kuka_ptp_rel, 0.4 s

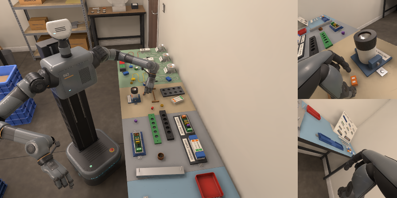R joints -2 72 -10 118 32 -42 32, 585 -391 156, 32 -14 -94, 94 19 29, 29, tips 16 15 123, 26 77 125, 6 44 75, -13 40 67. L joints -39 51 32 114 97 -85 -51, 264 468 36, -26 -15 -95, -69 72 7, 22, tips 17 -19 123, 26 -73 125, 6 -43 75, -13 -40 66. Torso joints 651. Base. Camera 1154 -430 1050, -52 55 -65, 72 69 0

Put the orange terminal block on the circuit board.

R: GRIP(28.9)
L: PTP_REL {A1 -0.20, A2 -0.81, A3 -1.27, A4 -0.35, A5 -1.01, A6 0.92, A7 -1.02}
L: GRIP(14.4)
L: SET_thumb({thumb_x 0.1, thumb_y -5.2, thumb_z 0.0})
L: SET_index({index_x -0.5, index_y 5.0, index_z 0.0})
